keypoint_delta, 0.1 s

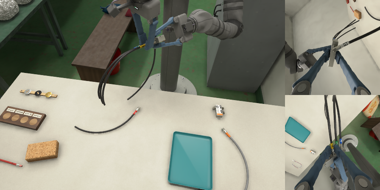R -3 437 568, 4 100 4, -64 0 77, 10. L 29 447 597, -76 -13 -64, 33 77 -54, 16. Camera 753, -3 78 62, 100 4 0

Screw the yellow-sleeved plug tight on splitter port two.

R501501500498500504503500497 L499500500494486510505511492
